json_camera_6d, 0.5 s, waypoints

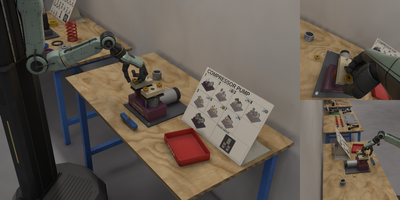R -80 -107 1872, 0 84 54, 98 -10 15, 34, tips 19 30 148, 31 83 150, 8 83 149, -14 48 80. Base. Camera 1103, -1 -84 -54
{"arm": {"position": [-0.080, -0.107, 1.872], "rotation": [-0.182, -0.529, 0.829, 0.983, -0.095, 0.155], "gripper": 0.034, "thumb": [0.019, 0.030, 0.148], "index": [0.031, 0.083, 0.150], "middle": [0.008, 0.083, 0.149], "ring": [-0.014, 0.048, 0.080]}, "base": [0.000, 0.000, 0.000]}

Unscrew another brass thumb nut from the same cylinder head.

{"arm": {"position": [-0.079, -0.107, 1.871], "rotation": [0.392, -0.493, 0.777, 0.920, 0.205, -0.334], "gripper": 0.035, "thumb": [0.019, 0.029, 0.148], "index": [0.030, 0.083, 0.150], "middle": [0.008, 0.083, 0.149], "ring": [-0.014, 0.048, 0.080]}, "base": [0.000, 0.000, 0.000]}
